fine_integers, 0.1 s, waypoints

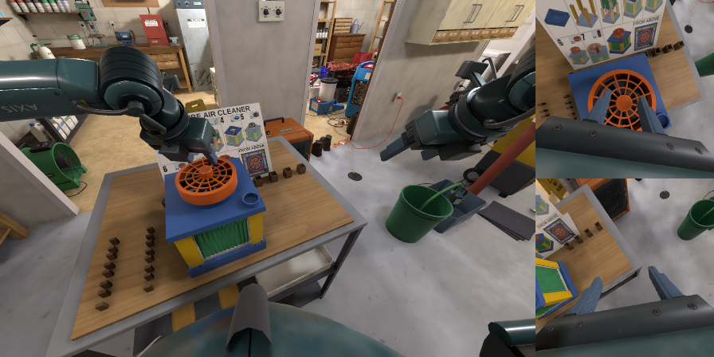R 421 -316 330, 54 0 -84, -2 -100 -1, 80. L 475 121 303, 48 -10 -87, -19 -98 0, 46. Base. Head -4 41. Camera 113 -6 551, 75 -5 -66, -7 -100 0
42072,-31588,32960,-30120,305,-8884,7971,47477,12086,30284,29746,-2886,7835,4635,0,0,0,-666,7203

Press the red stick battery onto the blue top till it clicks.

42055,-31501,32972,-30072,374,-8867,7971,47949,14586,32484,29762,-2794,7882,5235,8,-12,2,-707,7204
